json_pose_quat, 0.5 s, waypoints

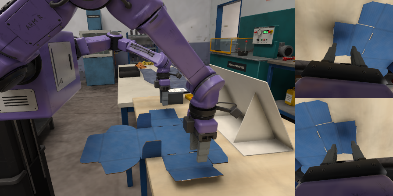R 543 -210 85, 0 9 -100, 6 -99 -9, 46. L 513 248 83, 0 -8 -100, 7 -99 8, 46. Base. Camera 372 -675 413, 6 95 -31, 100 -7 -4
{"right": {"position": [0.543, -0.210, 0.085], "rotation": [0.043, -0.999, -0.030, 0.001], "gripper": 0.046}, "left": {"position": [0.513, 0.248, 0.083], "rotation": [0.041, 0.999, 0.033, 0.001], "gripper": 0.046}, "base": [0.000, 0.000, 0.000]}

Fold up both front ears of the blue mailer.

{"right": {"position": [0.635, -0.152, 0.033], "rotation": [0.040, -0.999, -0.031, 0.000]}, "left": {"position": [0.612, 0.201, 0.032], "rotation": [0.042, 0.999, 0.033, 0.001]}}
